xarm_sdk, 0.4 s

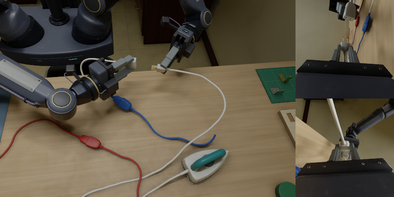R 400 284 899, -60 80 -9, -15 1 99, 29. L 419 389 900, 76 -64 -11, -14 1 -99, 23. Camera 816 260 1400, -50 11 -86, 13 99 5
right.set_servo_cartesian([400.2, 284.0, 899.2, 95.5, 6.4, -142.4])
right.set_gripper_position(226)
left.set_servo_cartesian([418.9, 388.8, 900.2, -96.6, -4.9, -129.2])
left.set_gripper_position(177)

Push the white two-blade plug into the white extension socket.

right.set_servo_cartesian([407.4, 296.1, 904.8, 90.0, 0.2, -144.2])
right.set_gripper_position(0)
left.set_servo_cartesian([410.2, 371.1, 905.8, -90.0, 0.1, -131.0])
left.set_gripper_position(0)
